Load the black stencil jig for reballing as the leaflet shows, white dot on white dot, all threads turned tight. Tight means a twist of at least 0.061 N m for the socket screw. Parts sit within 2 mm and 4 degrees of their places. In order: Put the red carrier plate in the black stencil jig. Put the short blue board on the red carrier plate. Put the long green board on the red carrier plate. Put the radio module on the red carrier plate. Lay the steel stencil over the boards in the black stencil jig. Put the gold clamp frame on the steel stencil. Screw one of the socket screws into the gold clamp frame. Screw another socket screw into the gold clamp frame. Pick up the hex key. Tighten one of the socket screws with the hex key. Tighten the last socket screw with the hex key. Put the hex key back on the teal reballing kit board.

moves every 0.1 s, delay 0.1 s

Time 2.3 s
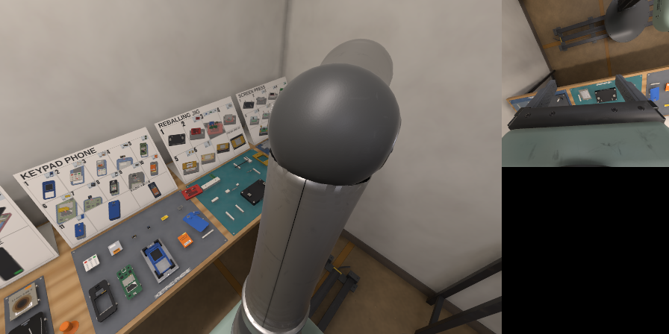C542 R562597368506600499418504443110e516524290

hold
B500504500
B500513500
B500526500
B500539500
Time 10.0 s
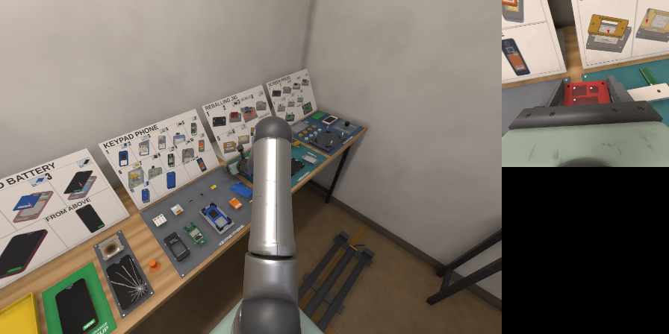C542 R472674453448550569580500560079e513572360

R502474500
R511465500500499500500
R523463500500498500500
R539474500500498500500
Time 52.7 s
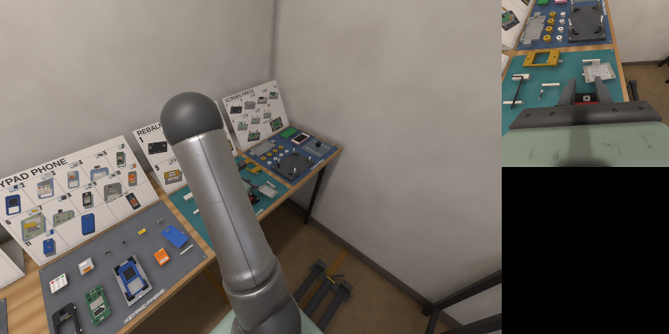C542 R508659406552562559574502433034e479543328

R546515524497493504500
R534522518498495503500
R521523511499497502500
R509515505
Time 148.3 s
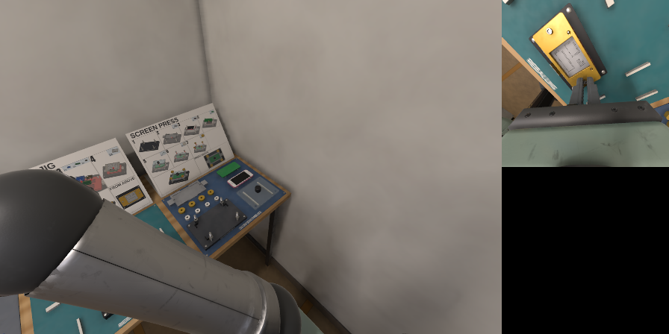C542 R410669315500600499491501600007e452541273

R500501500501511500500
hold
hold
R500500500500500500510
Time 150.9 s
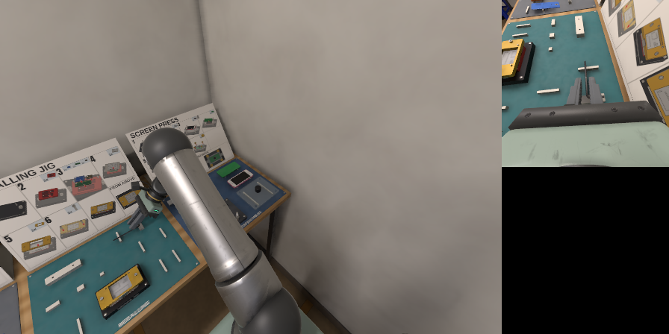C542 R387669357438557446434500575013e456567338

hold
hold
hold
R500506501
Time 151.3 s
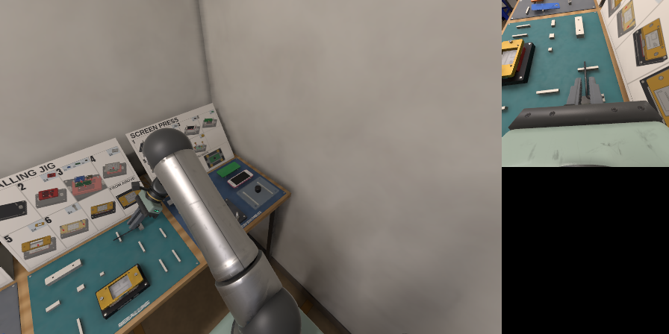C542 R387669357438557446435500576013e456567338

R500511500
R500512500
R500510500
R500507500
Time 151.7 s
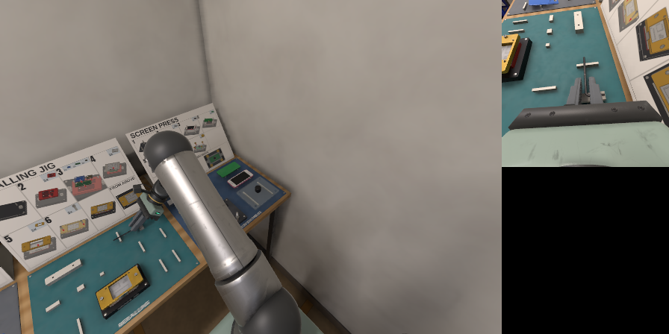C542 R387673357438557446435500576013e455570340

hold
R500501500
R500501500500500500487
hold
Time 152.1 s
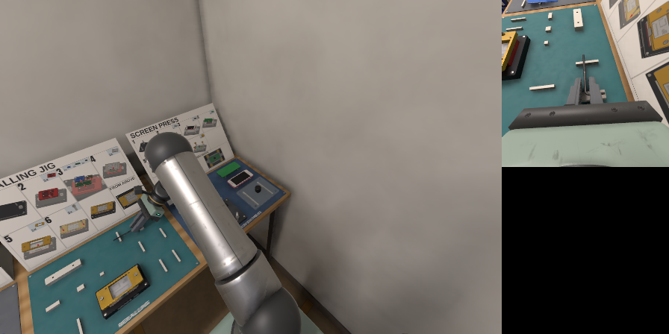C542 R387674357438557447435500576004e455571340

hold
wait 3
R500498500
R500494499501499499500
R500485494504494496500
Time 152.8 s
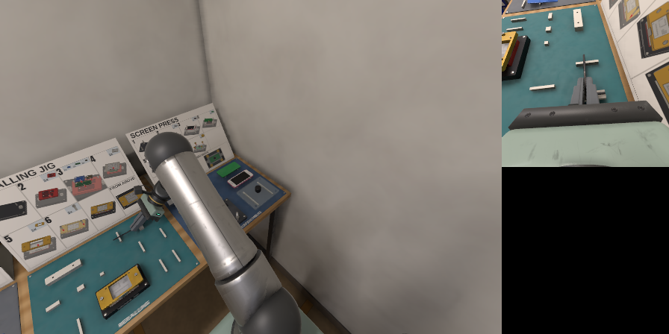C542 R387673357438558446434500575004e455570339

R500477489508488492500
R500471483513482488500
R499468479518477486500
R496471477521475486500
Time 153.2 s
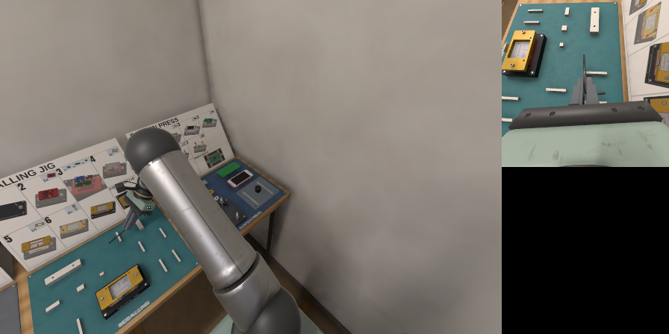C542 R387661350463576447417499556004e451559325

R494477475523474487500
R494482473525473490500
R495485471526473493500e493481447
R496488469526473495500
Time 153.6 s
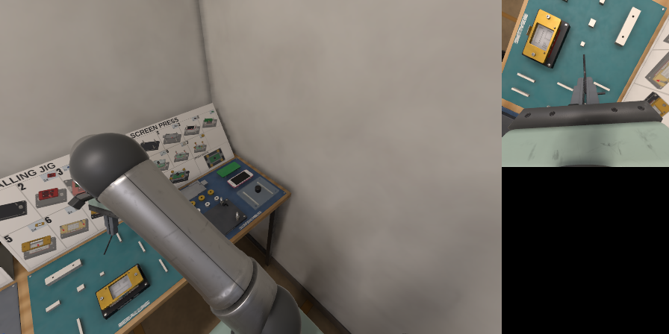C542 R385652338493595471402499518004e447550304

R497489466527473497500
R500490464527474501500
R502492462526474504500
R506494461525474506500
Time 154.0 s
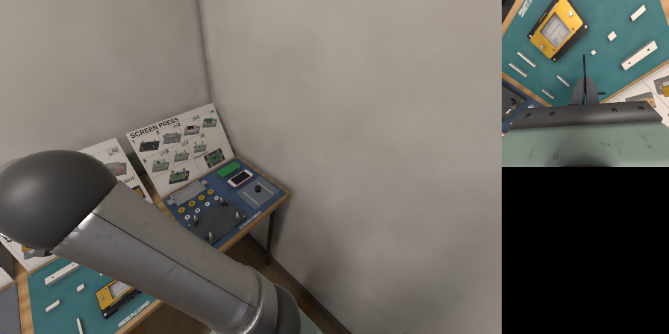C542 R385648322497599510403499477004e453540281

R508496461524475507500
R511499463522477509500
R513503464519478511500e528489463
R513505468515481510500e523494464
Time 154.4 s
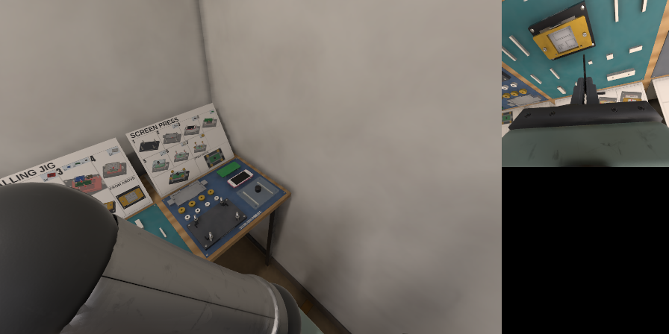C542 R390648306474589537417499444004e467533263

R511506474511485508500e515501461
R506504483507491505500e509504470
R503501493
hold
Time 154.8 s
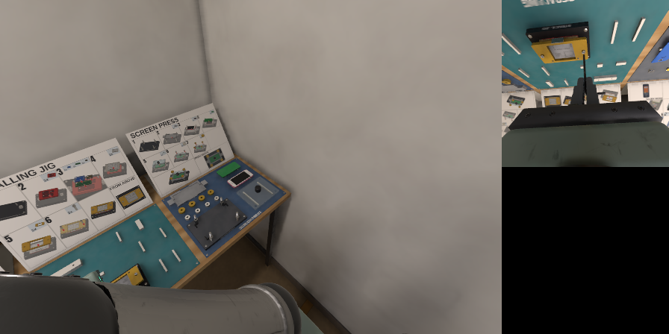C542 R393649298461582542427500432004e472534251

hold
R500502500500502500500
R500505500500504500500
R500505500500504500500
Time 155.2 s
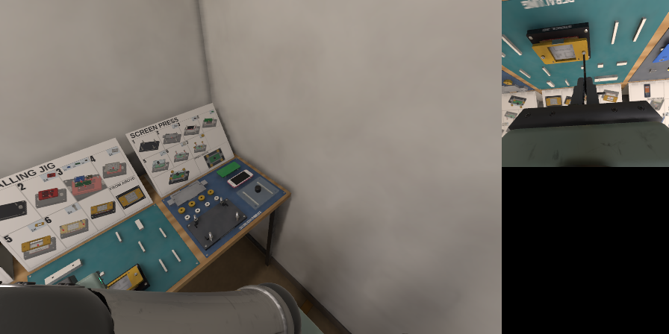C542 R393650298462582543425500434004e470534250

R500503501500503500500
R500501500500504500500
R501501499500506500500
R501501500500510500500
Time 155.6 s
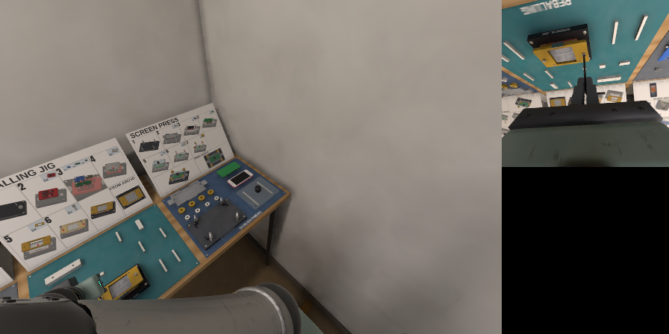C542 R393651298465582546420500440004e469535248

R500502500500513500500
R500502500500516500500
R500502500500517500500
R500501500500511500500
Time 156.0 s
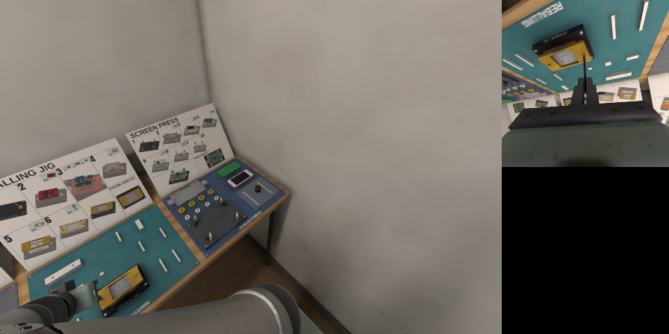C542 R393651298477582553408500460004e466538246

R500500500499504500500
hold
hold
R500500500500512500500
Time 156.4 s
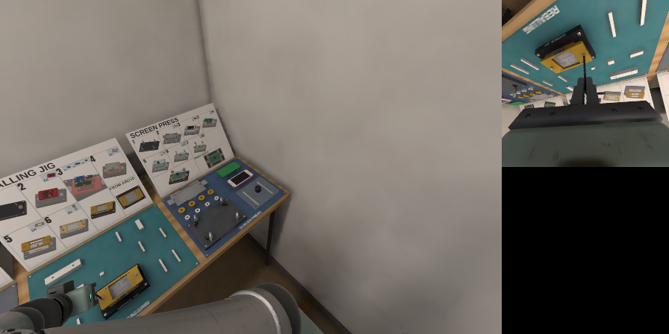C542 R393652298479582553407500463004e465538246

R500500501500525500500
R499500500500530499500
R500500500500529500500
R500500500500529500500
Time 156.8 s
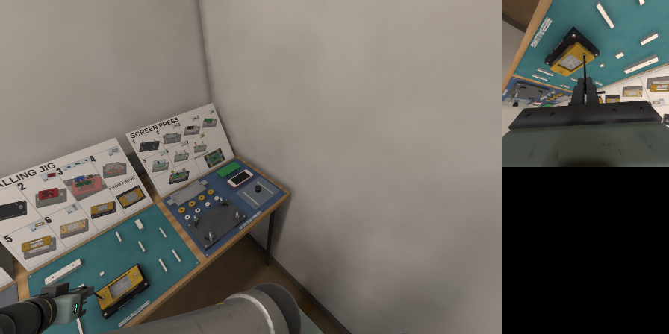C542 R393651298502582557400500504004e457544243

R500500501500529500500
R500500501500529500500
R501500501500529500500
R500500500500529500500
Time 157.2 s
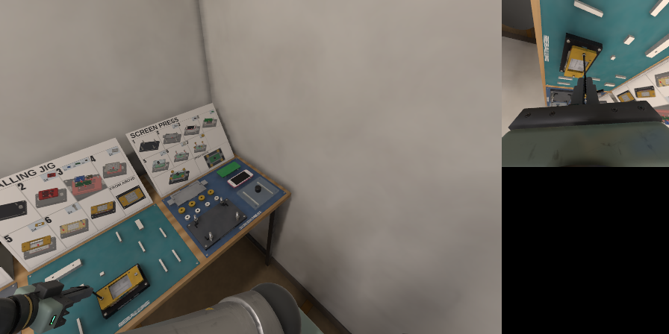C542 R393651298527582550412500547003e448552243

R500501500500530500500
R500501500500530500500
R500501500500527500500
R501501500500517500500
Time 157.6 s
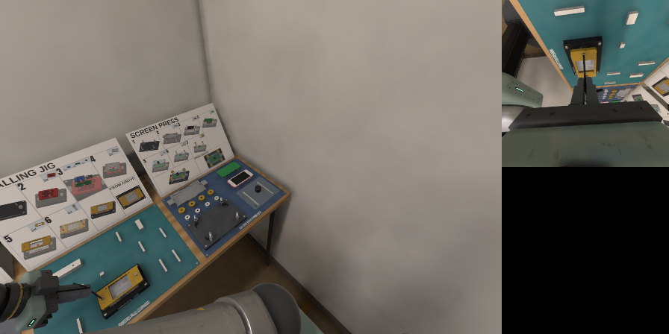C542 R393651298546582535440500580003e439560247

R501500500
R501499500499498501500
R501498500499492500500
R500497500500486500500
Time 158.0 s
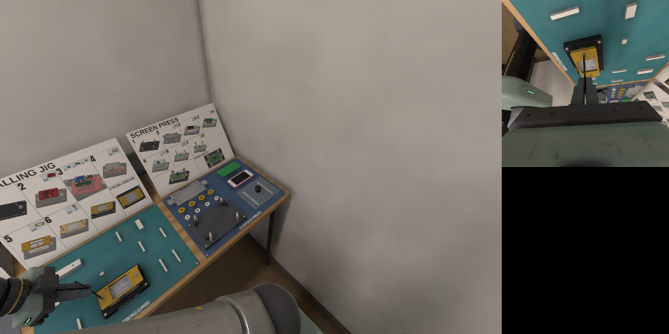C542 R393651298545582535439500579003e439559247

R500497500500481500500
R500497500500479500500
R500497499500480500500
R499497499500488500500
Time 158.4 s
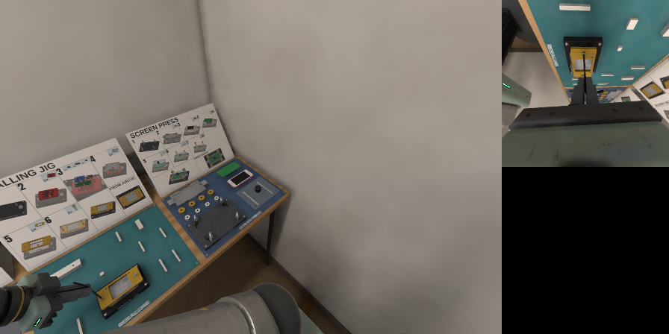C542 R393651298533582547418500558003e445554244

R500496500500496500500
hold
hold
R500500500
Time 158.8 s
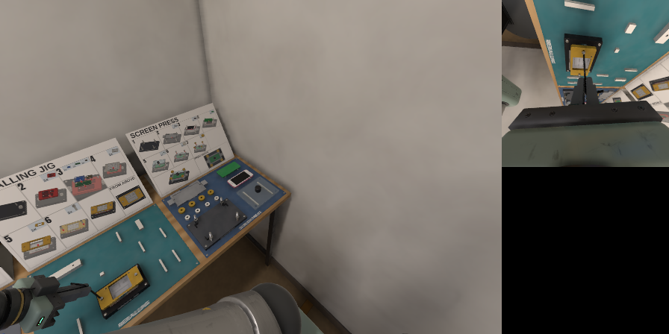C542 R393649298531582548416500555003e447553244

hold
R501499501500499500500
R508494508500494500500
R518490516501487499500
R528492527502478499500
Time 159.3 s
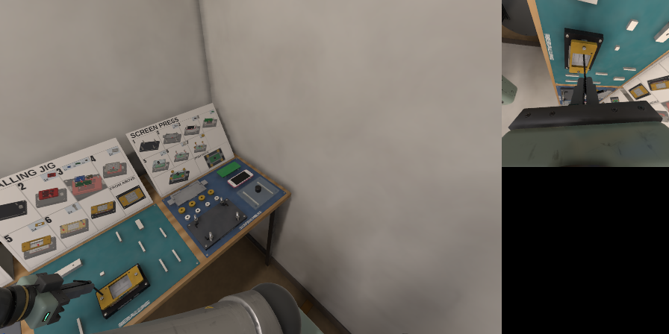C542 R397647302527582551411500546003e451548245

R534498532502471500500
R531506527502475500500
R522510518501483499500
R510507509501491499500
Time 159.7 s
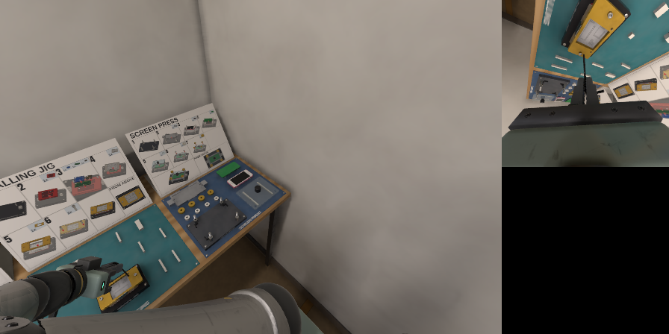C542 R409649313507580559401500512003e463539248

R503502503
hold
hold
R500502500500502500500
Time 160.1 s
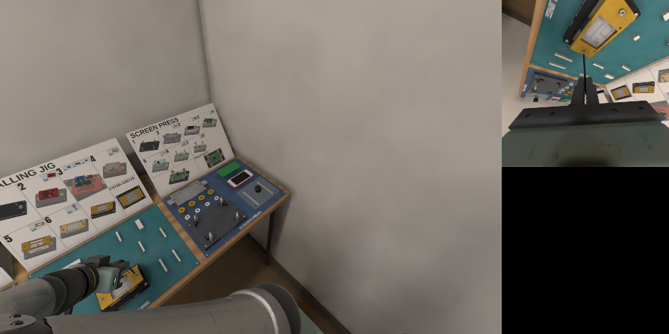C542 R410650314506580560400500509003e463539248

R499503499501504500500
R499503499501503500500
R500503500500503500500
R500502500500504500500
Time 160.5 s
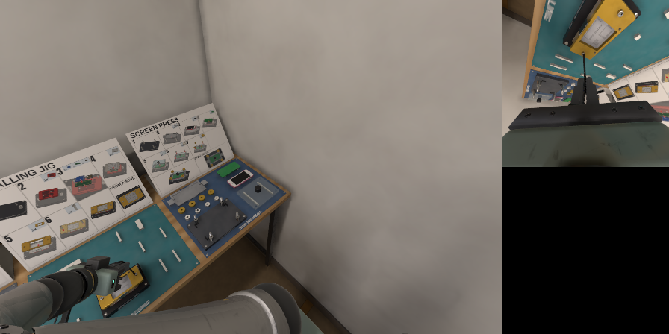C542 R410651314509580560401500514003e461541247

R499501499500506500500
R500501499500510500500
R500501500499513501500
R499501501499516501500
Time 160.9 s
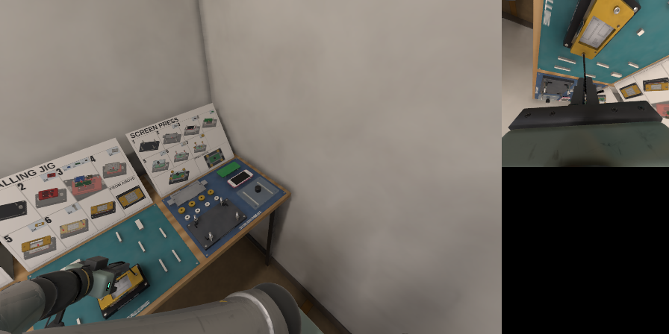C542 R410651314517580558404500528003e457543246

R499502501500517500500
R499502500500512500500
R500502500
hold
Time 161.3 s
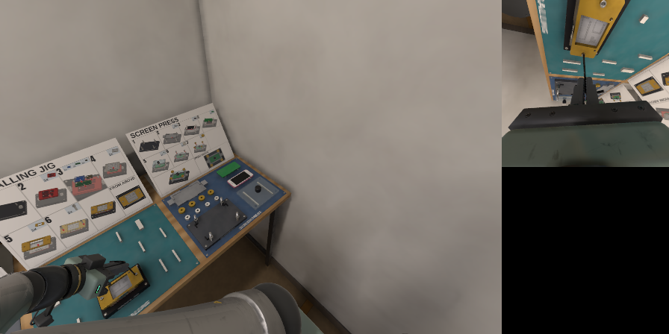C542 R410651314527580554410500544003e453546247

hold
R500500500
R500498500500497500500
R501498501500481500500
R502499501500468500500
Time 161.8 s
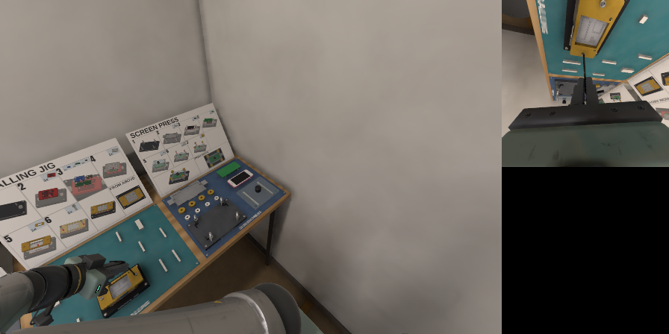C542 R410651314524580556408500539003e457543247

R502501501500478500500
R500502501500494500500
R499502500500503500500
R500501498500507500500
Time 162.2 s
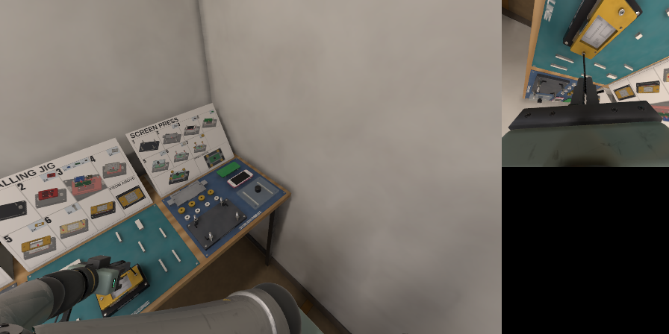C542 R410651314509580560401500515003e460541247

R499500499500510500500
R499501500500513500500
R499501501500516501500
R499501500500517501500
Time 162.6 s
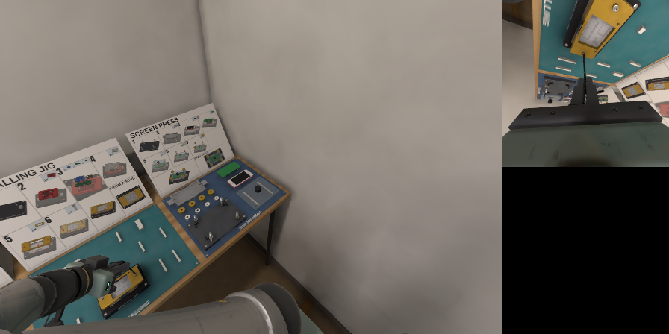C542 R410651314519579558405500532003e455544246

R500501500500511501500
hold
hold
R499501500499513500500
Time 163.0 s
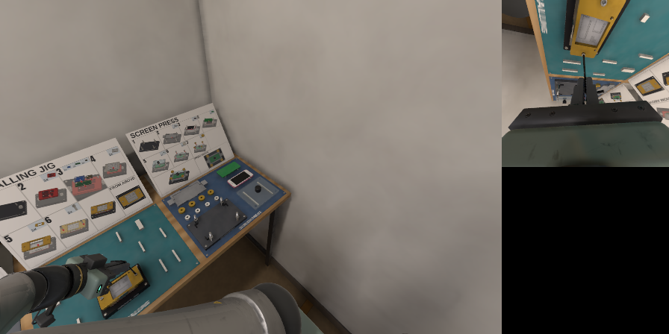C542 R410651314526579555410499544003e453546247

R499501501499525500500
R499501501500528500500
R500501500500529501500
R499501501500530501500
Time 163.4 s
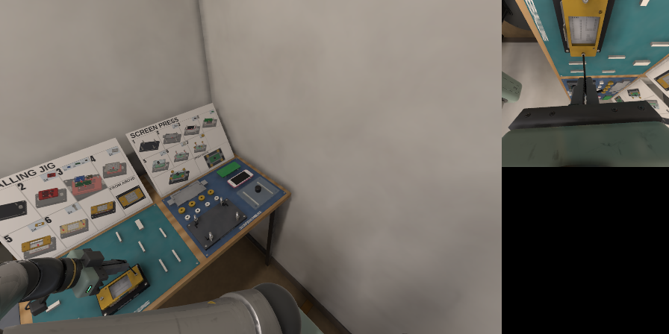C542 R410651314544579542431500572003e444552250

R499501501500530501500
R499500501499529501500
R499500500499528501500
R499500500500518501500
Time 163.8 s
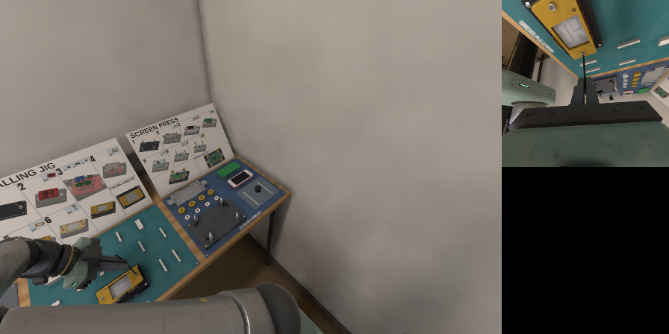C542 R410651315558579520468500595003e436559256

R499500500500506502500
R499499499500498502500
R499497499500493501500
R500497499500486501500
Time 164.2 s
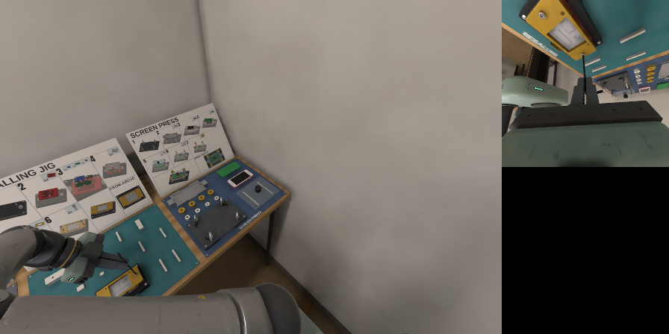C542 R410651315559579516474500596003e436558256

R500497500500481500500
R500497500500479500500
R499498500500480500500
R500497499500487500500
